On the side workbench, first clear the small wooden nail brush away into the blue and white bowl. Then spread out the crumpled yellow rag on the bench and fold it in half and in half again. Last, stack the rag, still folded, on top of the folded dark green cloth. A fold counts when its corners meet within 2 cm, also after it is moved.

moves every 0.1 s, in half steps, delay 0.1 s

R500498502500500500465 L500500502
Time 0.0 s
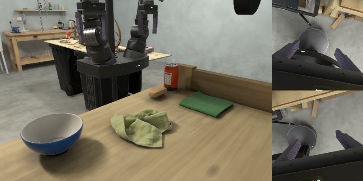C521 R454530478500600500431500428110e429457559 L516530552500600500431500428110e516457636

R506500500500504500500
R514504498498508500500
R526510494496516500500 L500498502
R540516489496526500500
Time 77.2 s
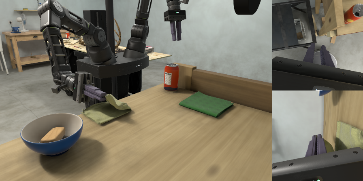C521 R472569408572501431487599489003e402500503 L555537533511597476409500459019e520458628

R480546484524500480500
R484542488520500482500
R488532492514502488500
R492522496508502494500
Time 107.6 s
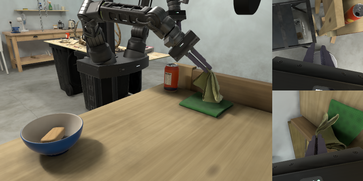C521 R567552434574565485436576513005e448501493 L555537533511597476409500459019e520458628

R464544499500500496500
R466544501500500496500
R466542499500500496500
R468540499498500496500
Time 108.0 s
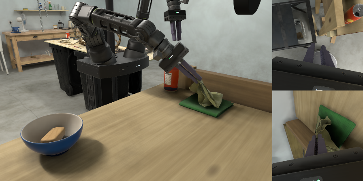C521 R559562433576563484438577513005e439503492 L555537533511597476409500459019e520458628

R470538501498500494500
R472534500500500494500
R476530500500500494500
R480528502498500492500
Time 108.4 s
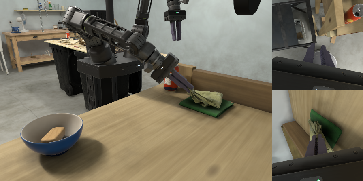C521 R552571432578560484441580513005e432508490 L555537533511597476409500459019e520458628

R480526502498500492500
R482522502498500494500
R486516502498500496500
R492510502498500496500
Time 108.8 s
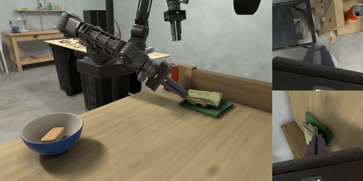C521 R548577432581556483446583512005e426513489 L555537533511597476409500459019e520458628

R496504504500500498500
hold
hold
hold
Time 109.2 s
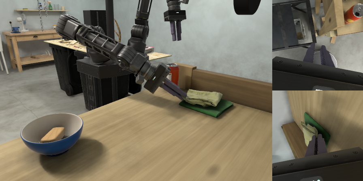C521 R547578432582554483447584511005e424516489 L555537533511597476409500459019e520458628

hold
hold
R502498502
hold
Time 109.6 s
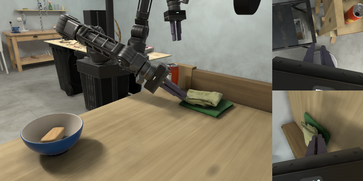C521 R547578432582555483447584511005e424515489 L555537533511597476409500459019e520458628

R500498504
hold
hold
R500498502500500500516
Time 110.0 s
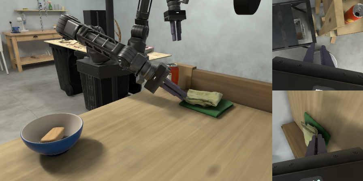C521 R548578432582555483447584511005e424515489 L555537533511597476409500459019e520458628

hold
hold
hold
hold
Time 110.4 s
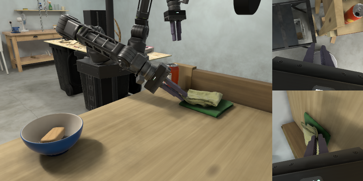C521 R548578432582555483447584512013e424516489 L555537533511597476409500459019e520458628

hold
hold
hold
hold
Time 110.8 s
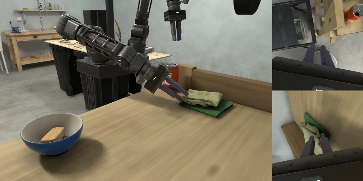C521 R548578432582555483447584512021e424516489 L555537533511597476409500459019e520458628

hold
R494496504
R488496504
R478494504
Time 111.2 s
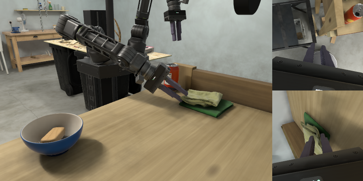C521 R547578432582555483447584512021e424515489 L555537533511597476409500459019e520458628

R470494505500500498539
R462490499498498496500
R454486491498496494500e454532505
R450482481498494490500
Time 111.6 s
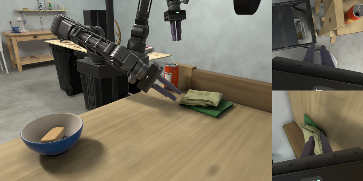C521 R539576432583553483448585510021e417516490 L555537533511597476409500459019e520458628

R447480469498492484540
R449478459498490482540
R453478451498490482536
R459478447498490480500
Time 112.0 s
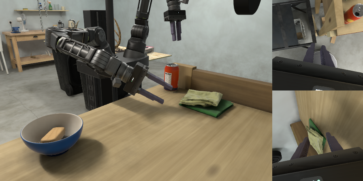C521 R528572424589543488457590506057e408528491 L555536533511597476409500459019e520458628

R463482447498490482500
R473486460498492486500
R484490476498496492500
R494494490500498496500
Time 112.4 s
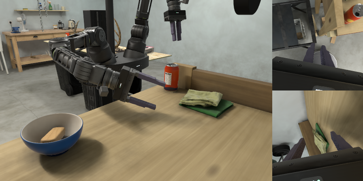C521 R521569413595532493468595502080e411540490 L555537533511597476409500459019e520458628

R498494498500500498500
hold
hold
R510506516500506504460
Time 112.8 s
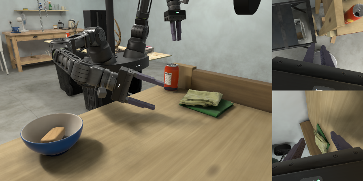C521 R520569412595531494469595502080e413541490 L555537533511597476409500459019e520458628

R523514530500510508500
R533522545502516512500
R541528557502520514500
R543530559502522514500
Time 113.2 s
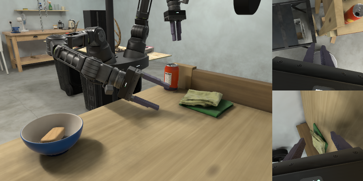C521 R526573419592537485463593507075e408537491 L555537533511597476409500459019e520458628

R543530553502520512500
R541522537502516510500
R538512521502510508500
R530506511500508506500
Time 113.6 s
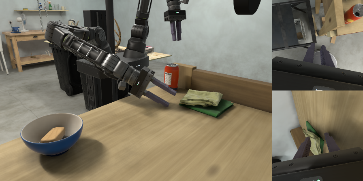C521 R535579429585545474457589514040e409522491 L555537533511597476409500459019e520458628

R520504508500506504500
R510500504
hold
hold
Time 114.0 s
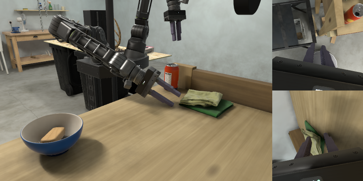C521 R539580430583547471456588516039e415516491 L555536533511597476409500459019e520458628

R508500502
R516502500
R522502496
R522502492
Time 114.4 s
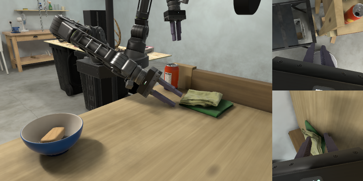C521 R541580429583547471456588515039e417516490 L555536533511597476409500459019e520458628

R524502490
R522500490
R520494492
R518488494
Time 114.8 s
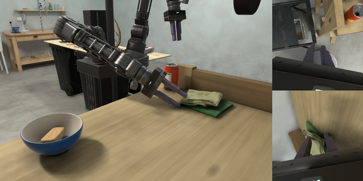C521 R545580427583547471455588516039e421517489 L555537533511597476409500459019e520458628

R518484500
R520482504
R524484506
R522490508
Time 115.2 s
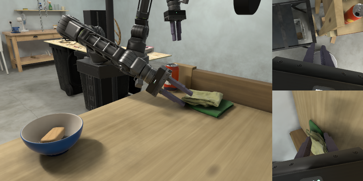C521 R550577426583547471456588515040e425516488 L555536533511597476409500459019e520458628

R520494508
R516494506
hold
hold
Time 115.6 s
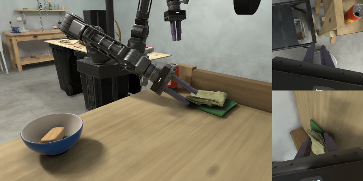C521 R554576427583547471456588515040e429515488 L555537533511597476409500459019e520458628

hold
hold
R498494504
R496492504
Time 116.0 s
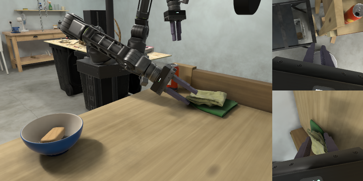C521 R554576427583547471456588515040e429515488 L555537533511597476409500459019e520458628

R494488506
R496488506
R500486506
R504488506
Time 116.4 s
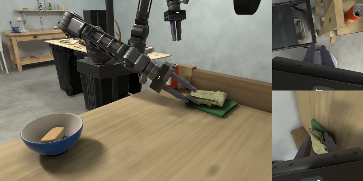C521 R553574428583547471456588515040e428513489 L555537533511597476409500459019e520458628

R504492504
hold
hold
R500500508496494504488
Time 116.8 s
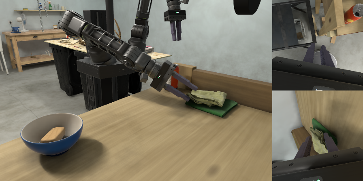C521 R553573428583547471456588515040e429512489 L555537533511597476409500459019e520458628

R502502512490490508500
R502504514484486510500
R504504516482482512500e504510496
R504504514480480514500e506510496
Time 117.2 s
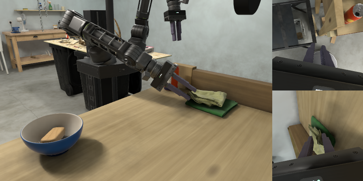C521 R554574430583550474449586504028e429511489 L555537533511597476409500459019e520458628

R502504514480480514500e510502498
R504502516482480514500
R504500514484484512500
R504498510488488508500
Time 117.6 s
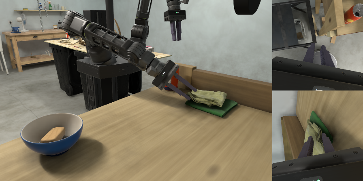C521 R555575433581556479441579484028e431512489 L555537533511597476409500459019e520458628

R502498506492492506500
hold
R500498504
hold
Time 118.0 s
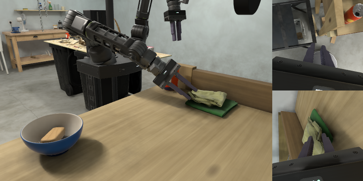C521 R555576433579558480439576477028e432511489 L555537533511597476409500459019e520458628

hold
R500498502498500500496
hold
hold
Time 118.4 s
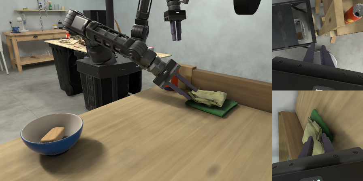C521 R555576433579557480439576477026e432511489 L555537533511597476409500459019e520458628

R498498504500500500496
hold
R500496502500500500496
hold
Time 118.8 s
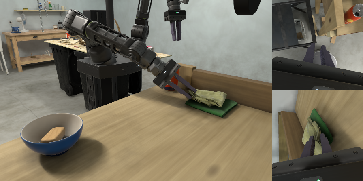C521 R555576434579557480439576477016e432511489 L555537533511597476409500459019e520458628

R500498502500500500496
hold
R500498502500500500497
hold
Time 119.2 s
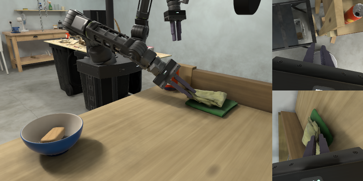C521 R555576433579557480439576477008e432511489 L555537533511597476409500459019e520458628

R500498504500500500497
hold
hold
hold
